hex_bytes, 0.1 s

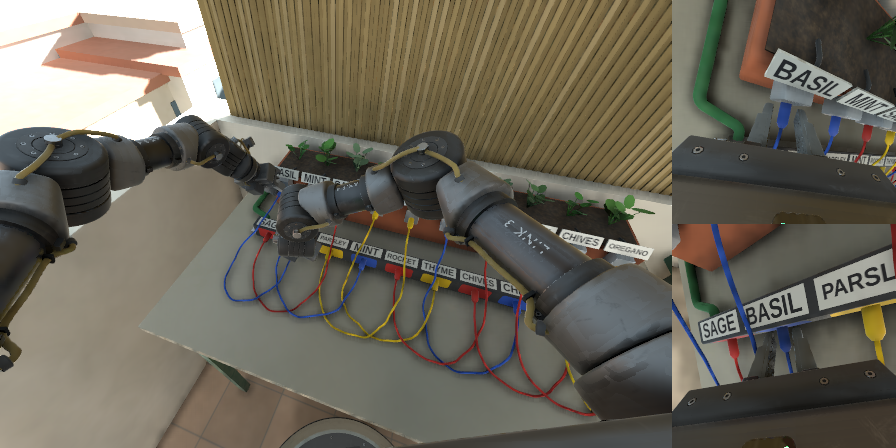R -106 611 466, -13 82 55, 89 34 -29, 23. L -163 537 607, 43 83 36, 90 -34 -29, 29. Base. Camera 649, 0 75 67, 100 0 0

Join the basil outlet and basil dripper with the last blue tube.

8098067E4800800800BB98068087EE800800800BBC800800800
